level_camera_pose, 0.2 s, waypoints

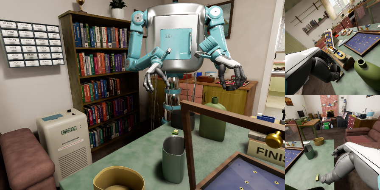R 78 146 707, 40 73 -55, -87 11 -47, 78, tips 15 1 125, 21 93 126, 4 93 125. L 365 136 633, 2 98 -19, -55 17 81, 26, tips 15 -26 124, 21 -66 125, 4 -67 125. Base. Camera 350, -1 25 97, 100 3 0
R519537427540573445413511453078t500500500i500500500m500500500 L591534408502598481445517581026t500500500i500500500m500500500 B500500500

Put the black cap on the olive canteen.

R532540421547573450422508439078 L586526406506597478439521576011t502488497i500509498m500502500
